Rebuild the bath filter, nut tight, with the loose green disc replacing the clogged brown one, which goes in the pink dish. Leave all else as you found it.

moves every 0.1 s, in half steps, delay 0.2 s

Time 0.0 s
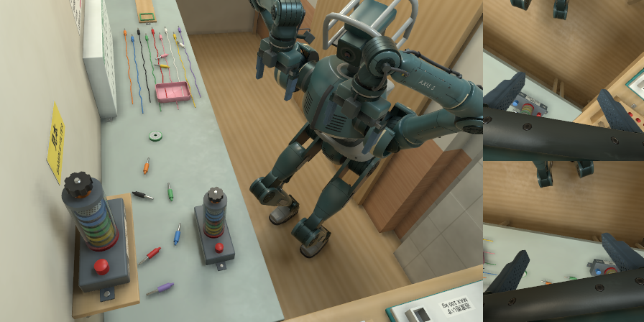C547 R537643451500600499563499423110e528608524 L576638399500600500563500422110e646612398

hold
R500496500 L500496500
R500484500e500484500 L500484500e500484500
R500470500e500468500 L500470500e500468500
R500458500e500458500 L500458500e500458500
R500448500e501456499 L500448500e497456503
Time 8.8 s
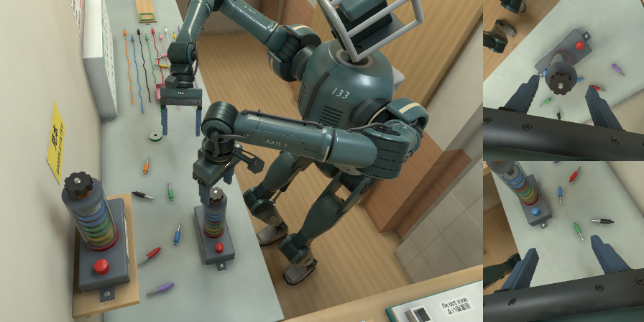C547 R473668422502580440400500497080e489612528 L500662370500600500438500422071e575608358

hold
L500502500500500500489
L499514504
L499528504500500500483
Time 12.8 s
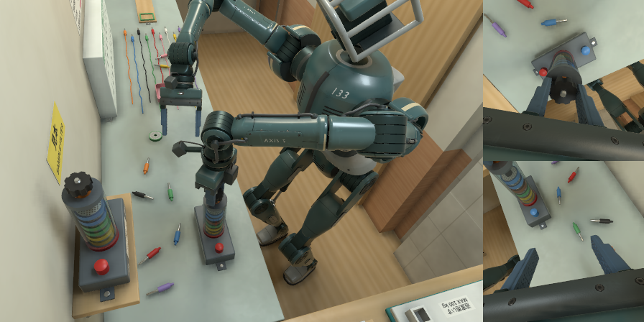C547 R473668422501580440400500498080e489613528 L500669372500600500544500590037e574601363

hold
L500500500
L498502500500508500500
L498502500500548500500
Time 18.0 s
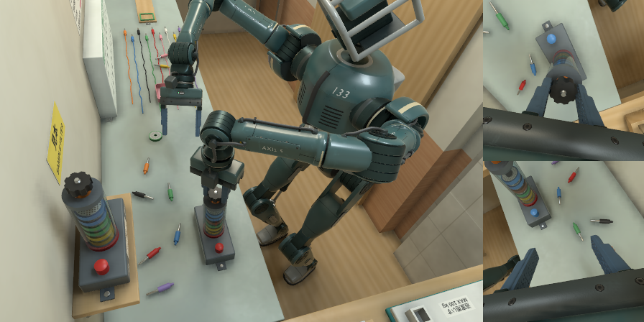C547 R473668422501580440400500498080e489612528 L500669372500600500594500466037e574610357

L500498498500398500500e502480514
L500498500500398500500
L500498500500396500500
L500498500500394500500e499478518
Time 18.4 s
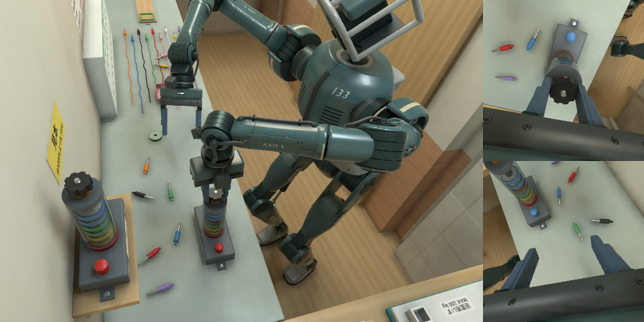C547 R473668422501580440400500498080e489612528 L500669372500600500591500541037e574606360

L500498500500404500500
L500498500500440500500
hold
hold
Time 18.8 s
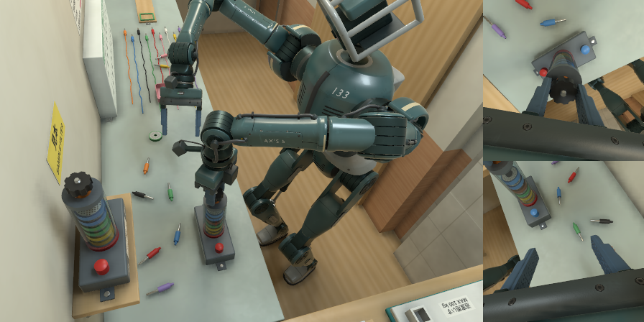C547 R473668422501580440400500498080e489612528 L500669372500600500541500591037e574602363

hold
L500498500500500500510
L500498500500500500508
hold
hold
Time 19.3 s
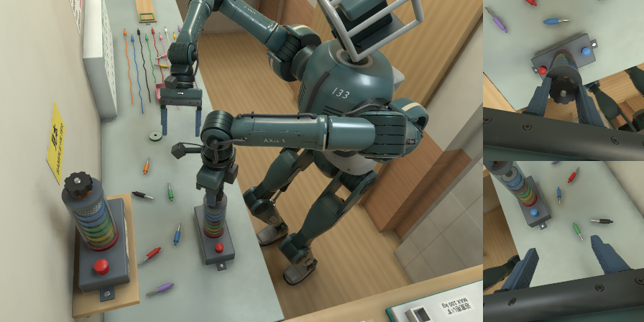C547 R473668422501580440400500498080e489612528 L500669372500600500537500593039e574602363

L500502500500526500500
L500502500500570500500
L500502498500600500500e500516486
L500500498498610500500
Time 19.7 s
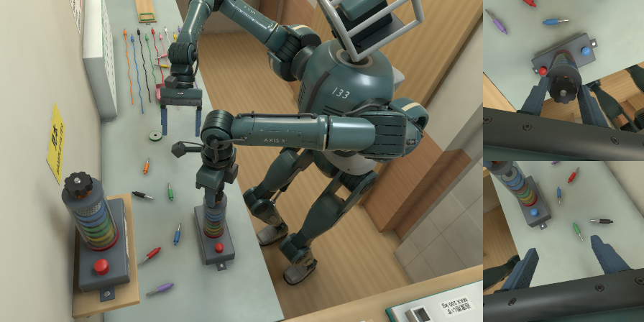C547 R473668422501580440400500498080e489612528 L500668372500600500544500590045e574602363

L500500500498612500500
L500500500500610500500e500518486
L500500498500612500500
L502500500500612500500
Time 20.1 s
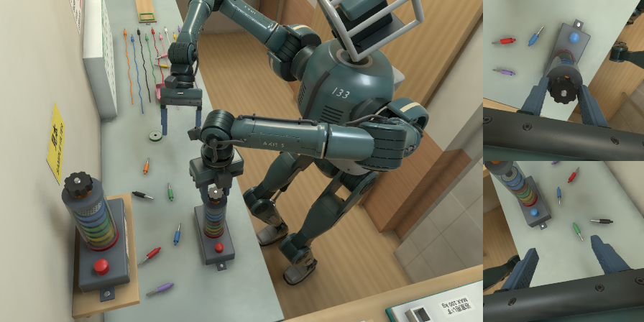C547 R473668422501580440400500498080e489612528 L500668372500600499595500533045e574606360

L502502500500612498500e497518492
L500500500500612498500
L498500502500610500500e497514493
L500500500500610500500
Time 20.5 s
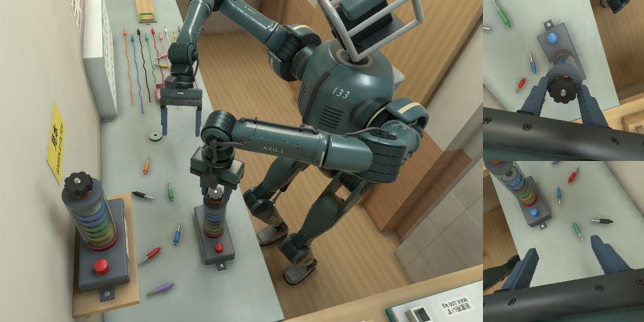C547 R473668422501580440400500498080e489612528 L500669372500600500587500451045e574610357

L502500500500612500500
L500500500500612500500e499514494
L500502498498610500500
L500500500498612500500
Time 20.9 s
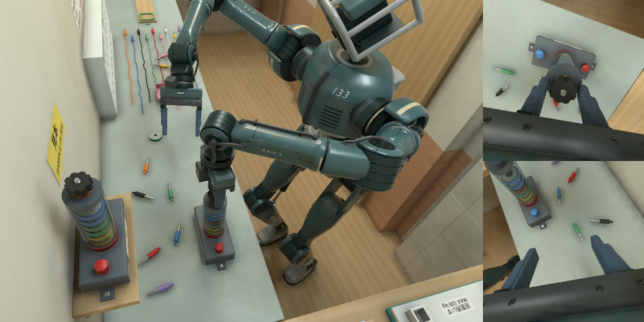C547 R473668422501580440400500498080e489612528 L500668372500600500523500403045e574614355

L500500500500612498500e499512496
L500500500500612498500
L500500500500612500500
L500502500500610500500e501510496
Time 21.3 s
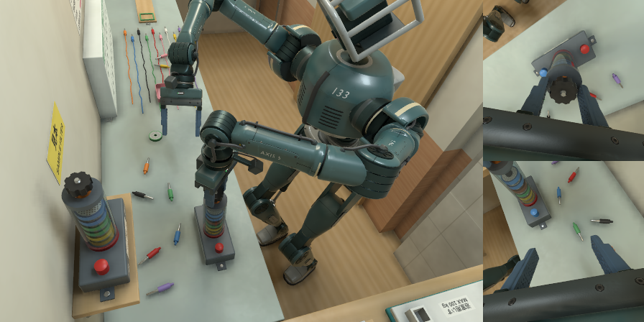C547 R473668422501580440400500498080e489612528 L500669372500600500443500418045e573617354

L500500500500610500500
L500498500500610500500
L500500500500612500500e496510497
L500502500500612500500
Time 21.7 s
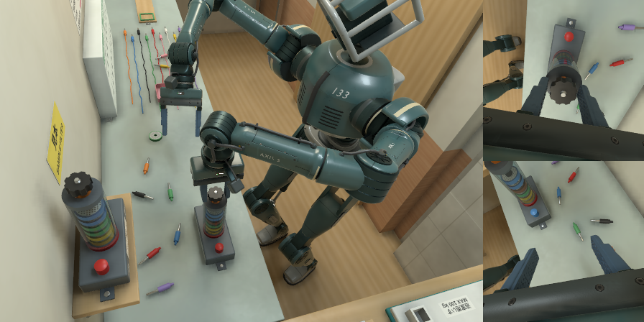C547 R473668422501580440400500498080e489612528 L500668372500600500401500486045e573619353

L500500500500612500500
L500500500500610500500e496506499
L500500500500612500500
L500500500500612500500
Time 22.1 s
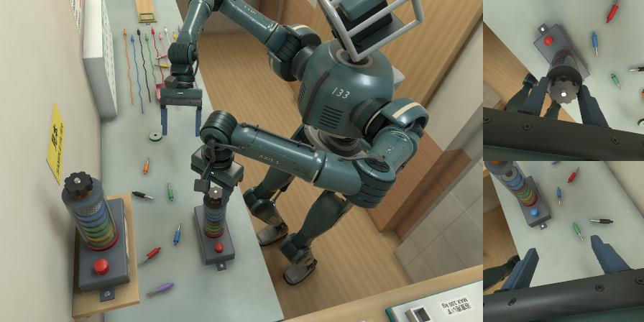C547 R473668422501580440400500498080e489612528 L500668372500600500423500564045e572622352

L500500500500586500500e496506499
L500500500500542500500
L500500500
hold
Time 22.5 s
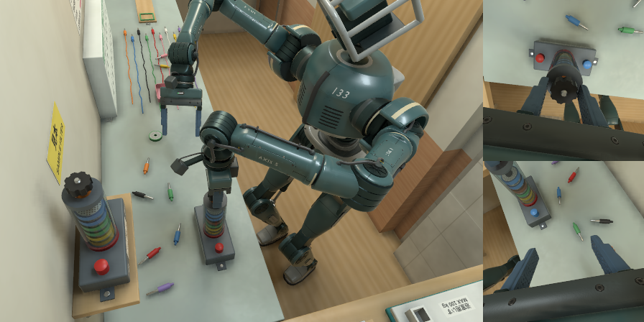C547 R473668422501580440400500498080e489612528 L500669372500600500489500599045e572624352

L500500500500500500460
L500500500500500500460
L500500500500500500460
L500500498500498500465
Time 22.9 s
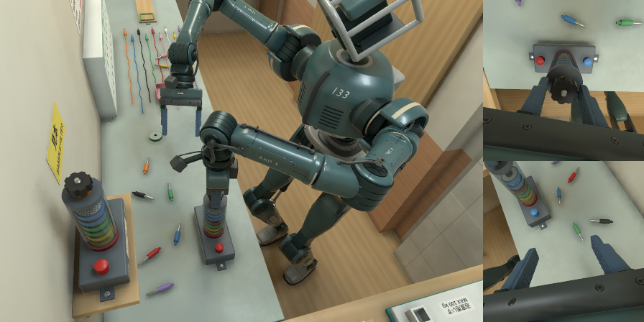C547 R473668422501580440400500498080e489612528 L500669372500600500494500600042e572624352

hold
hold
L500500498500476500500
L500500498500430500500
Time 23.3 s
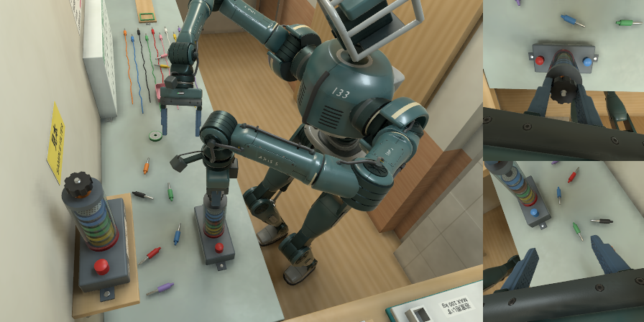C547 R473668422501580440400500498080e489612528 L500669372500600500494500600035e572624352

L500500498500398500500e502488502
L500500498500390500500
L500500498500388500500
L500500498500388500500e501486504
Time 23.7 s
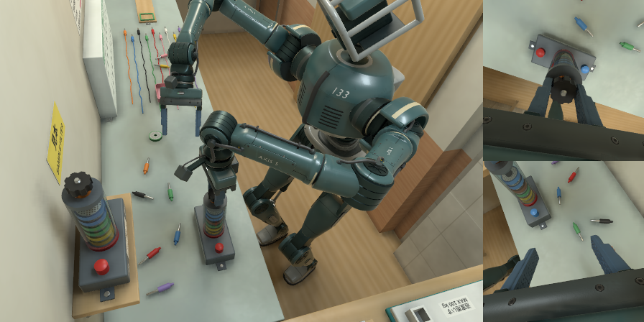C547 R473668422501580440400500498080e489612528 L500669372500600500452500588034e572623352

L500500498500388500500
L500500498500388500500
L500500498500388500500e501486504
L500500498500388500500
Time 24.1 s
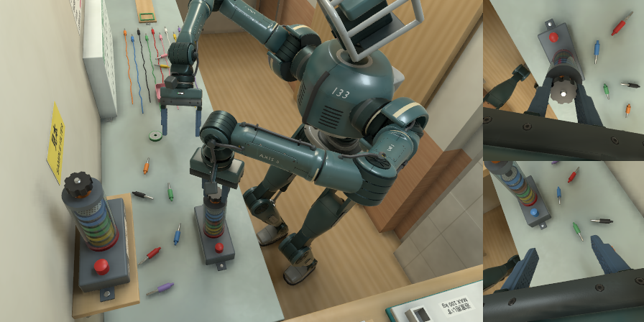C547 R473668422501580440400500498080e489612528 L500669372500600500403500524034e573621352

L500500498500386500500
L500500498500386500500e501484506
L500500498500388500500
L500498498500388500500
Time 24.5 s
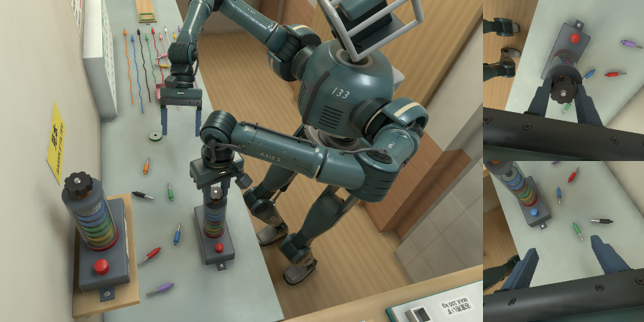C547 R473668422501580440400500498080e489612528 L500669372500600500417500444034e573619353

L500498498500388500500e501484506
L500498498500386500500
L500498498500386500500e501482508
L500498500500388500500
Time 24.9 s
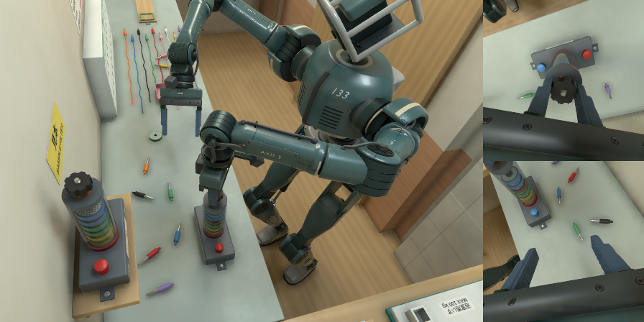C547 R473668422501580440400500498080e489612528 L500668372500600500485500401034e573615354

L500498500500388500500e501480510
L500498500500386500500
L500498500500388500500
L500498500500388500500e502480512
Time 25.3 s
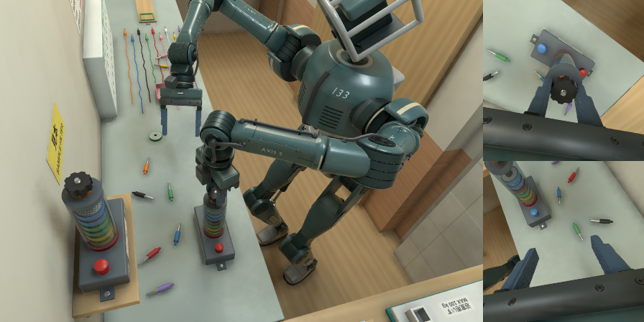C547 R473668422501580440400500498080e489612528 L500668372500600500563500423034e574612356

L500498500500388500500
L500498500500390500500
L500498500500390500500e500478514
R500500500 L500498500500388500500
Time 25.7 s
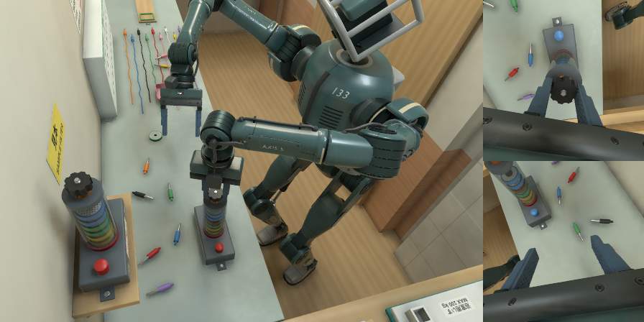C547 R473668422501580440400500498080e489612528 L500668372500600500600500496034e574608358

L498498500500388500500
L498498500500388500500e501480518
L498498500500412502500
L498498500500460500500
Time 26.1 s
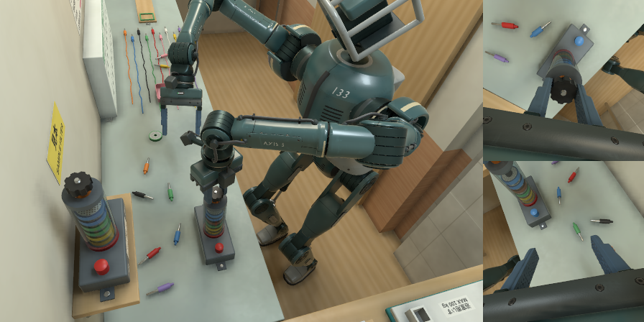C547 R473668422501580440400500498080e489612528 L500668372500600500571500571034e574604361

L498498500500490500500
hold
hold
L498498500500500502511
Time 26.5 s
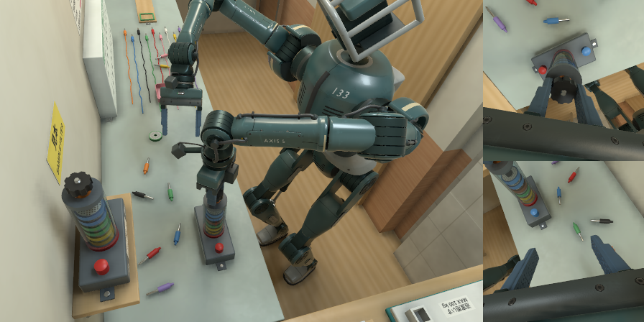C547 R473668422501580440400500498080e489612528 L500668372500600500537500593034e574602363

hold
hold
hold
L502502500500526500500
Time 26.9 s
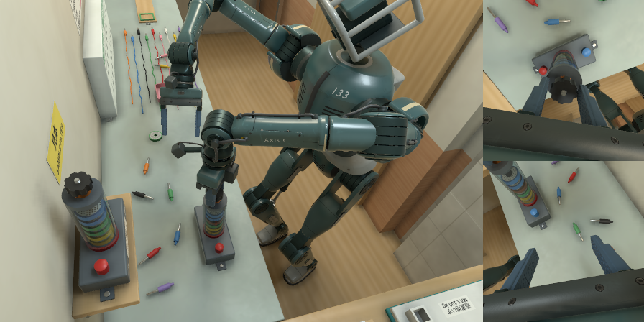C547 R473668422501580440400500498080e489612528 L500668372499600500537500593046e574602363

L502502500500570498500
L500500500500600498500e500516488
L500500500500610500500
L500500500500612500500
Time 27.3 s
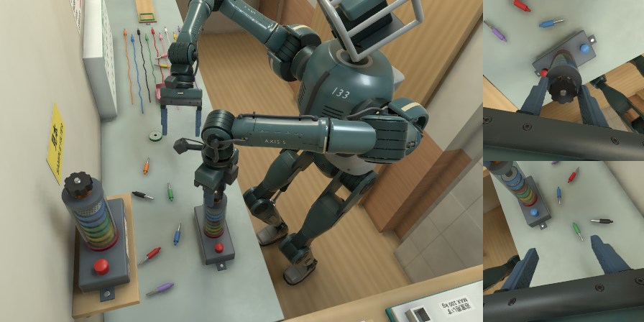C547 R473668422501580440400500498080e489612528 L500668372500600500558500581045e574603361

L500500498498612500500e500518488
L500500498500612500500
L502500500500612500500e499516490
L500502500500612500500
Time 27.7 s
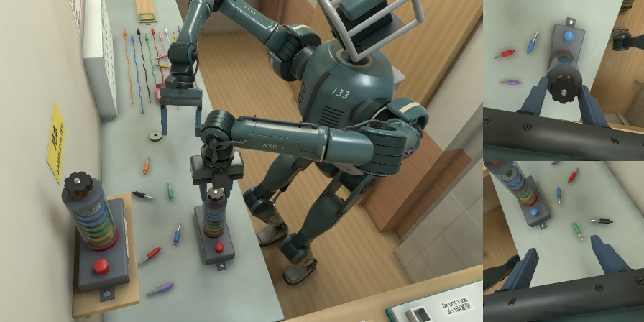C547 R473668422501580440400500498080e489612528 L500668372500600500599500513045e574607359

L500500500500610500500e497514492
L500500500500610500500
L500500500498612500500
L500502500498614500500e497516493
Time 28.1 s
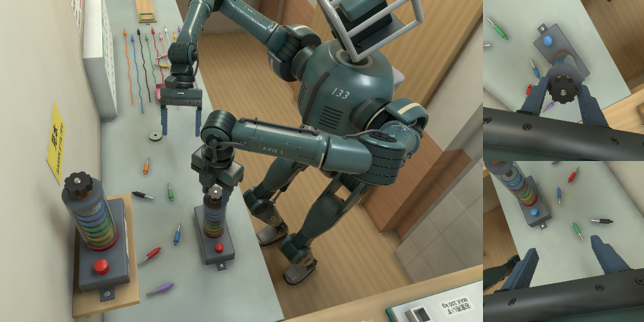C547 R473668422501580440400500498080e489612528 L500668372500600500576500435045e574611356

L500500500500612498500
L500500500500612498500e499512496
L500500500500612500500
L500500500500610500500
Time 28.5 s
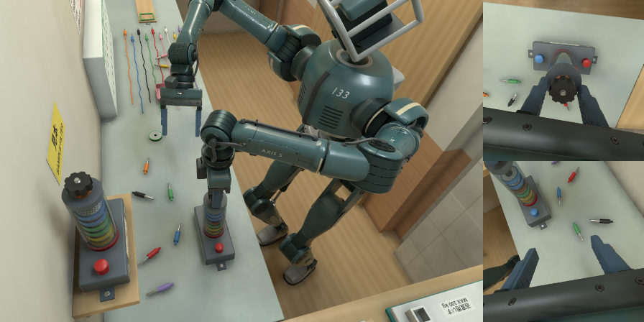C547 R473668422501580440400500498080e489612528 L500668372500600500502500400045e573615354

L500502500500612500500e499512496
L500500500500612500500
L500500500500612500500
L500500500500610500500e496510497
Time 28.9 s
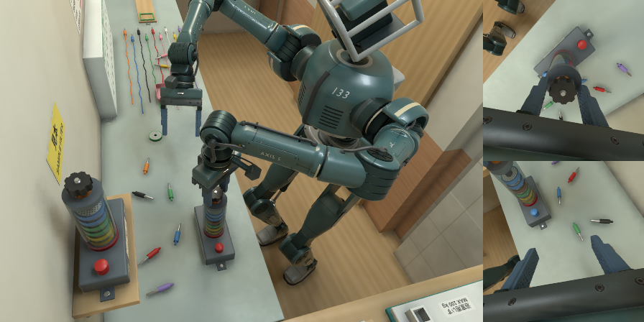C547 R473668422501580440400500498080e489612528 L500668372500600500428500431045e573618353

L500500500498612500500
L500500500498612500500
L500500500500612500500e498508498
L500500500500612500500
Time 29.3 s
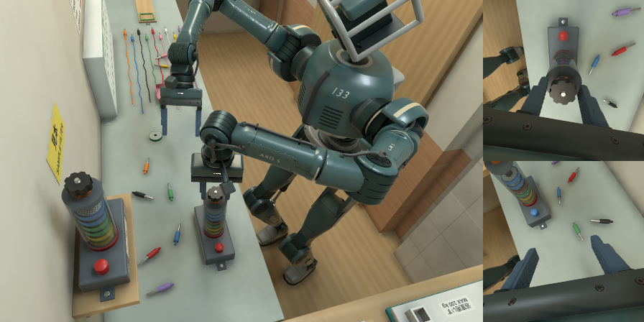C547 R473668422501580440400500498080e489612528 L500668372500600500400500508045e573620353

L500500500500610500500
L500502500500610498500e500510498
L500500500500612500500
L500500500500586500500
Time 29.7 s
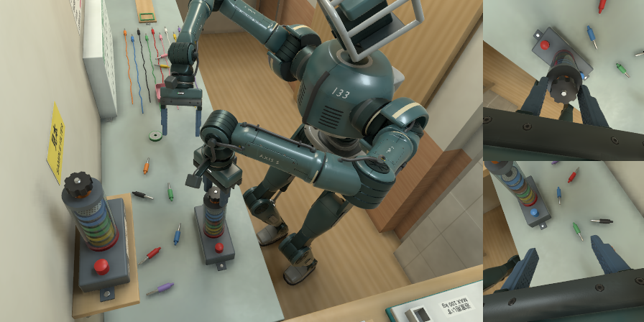C547 R473668422501580440400500498080e489612528 L500668372500600500439500579045e572623352

L500500500500542500500
hold
L500500500500502500500
L500500500500500500460
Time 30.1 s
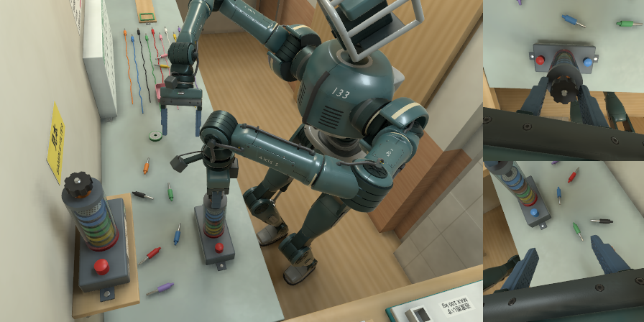C547 R473668422501580440400500498080e489612528 L500668372500600500494500600045e572625352

L500500500500500500460
L500500500500500500460
L500500498500500500490
L500500498500474500490e500492502
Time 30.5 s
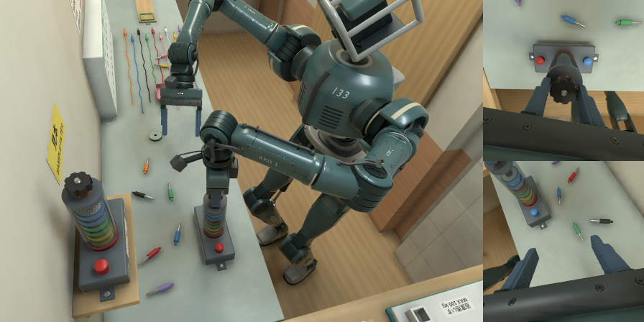C547 R473668422501580440400500498080e489612528 L500668372500600500495500600038e572625352

L500500498500430500490
L500498498500400500500
L500498498500388500500e504486503
L500498498500386500500
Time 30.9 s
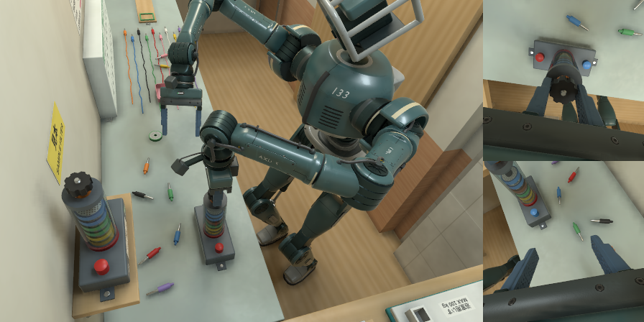C547 R473668422501580440400500498080e489612528 L500668372500600500472500596037e572624352

L500498498500386500500
L500498498500388500500e504488503
L500498498500388500500
L500498498500388500500e503484505
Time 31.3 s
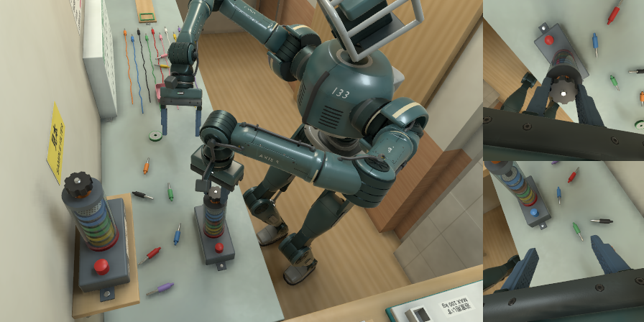C547 R473668422501580440400500498080e489612528 L500668372500600500410500544037e572622352

L500498498500388500500
L500498498500388500500
L500498498500388500500e503484505
L500498498498388500500
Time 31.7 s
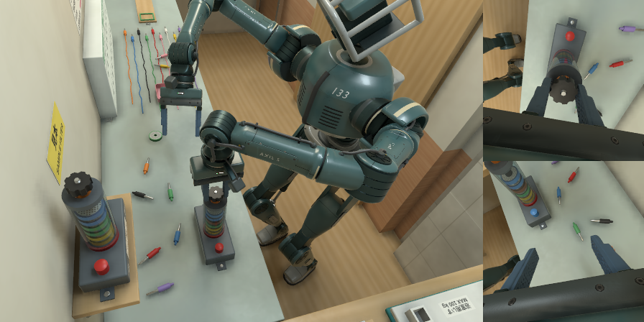C547 R473668422501580440400500498080e489612528 L500668372500600500407500463037e573619353

L500498498498388500500
L500498498500386500500e503484507
L500498498500388502500
L500498498498388500500
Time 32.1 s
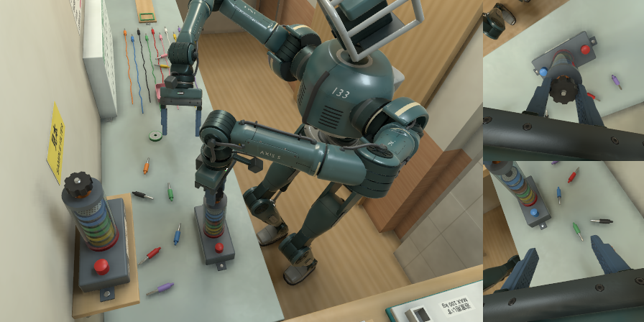C547 R473668422501580440400500498080e489612528 L500668372500600500465500406037e573616354

L500498498500390500500e503482508
L500498498500388502500
L500498500498388500500
L500498500500388500500e503480510
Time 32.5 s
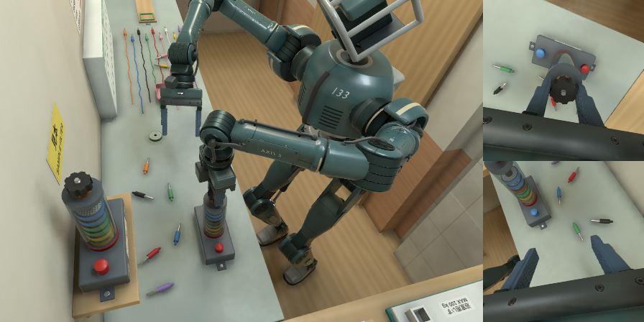C547 R473668422501580440400500498080e489612528 L500668372500600501546500411037e574613355

L500498500500388500500
L500498500500390500500e502478512
L500498500500388500500
L500498500500386500500
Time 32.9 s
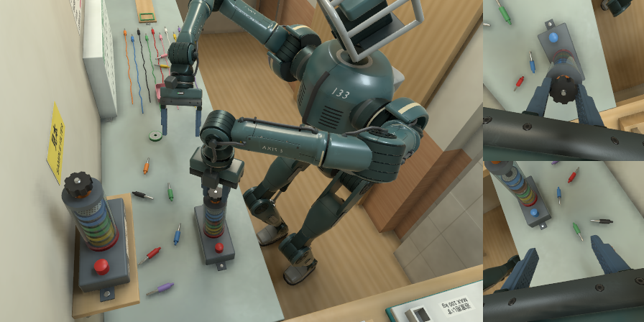C547 R473668422501580440400500498080e489612528 L500668372500600500597500475037e574609357

L500498500500388500500e502478514
L500498500500388500500
L500498500500388500500
L500498500500414500500e500482516
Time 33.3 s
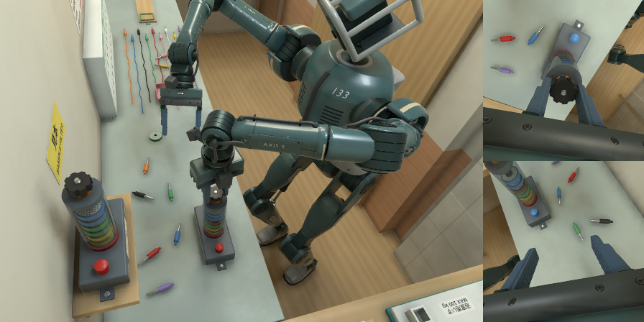C547 R473668422501580440400500498080e489612528 L500668372500600500584500555037e574605360

L500498500500458500500
hold
hold
hold
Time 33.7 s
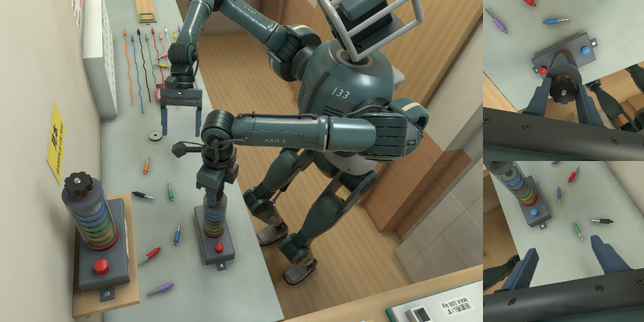C547 R473668422501580440400500498080e489612528 L500668372500600500538500592037e574602363

hold
L500498500500500500510
L500498500500500500508
hold
L500500500
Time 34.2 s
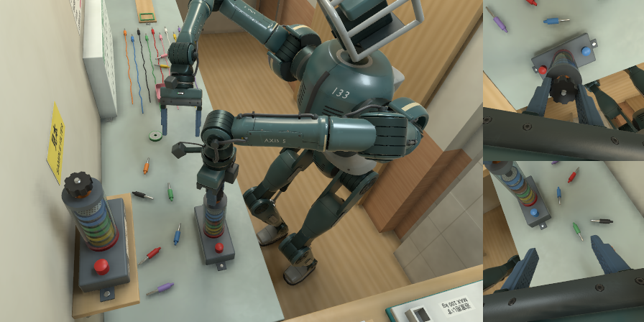C547 R473668422501580440400500498080e489612528 L500668372500600500537500593041e574602363

L500500500500526500500
L500500500500570500500
L500502500500600500500
L500502500500610500500e500518486
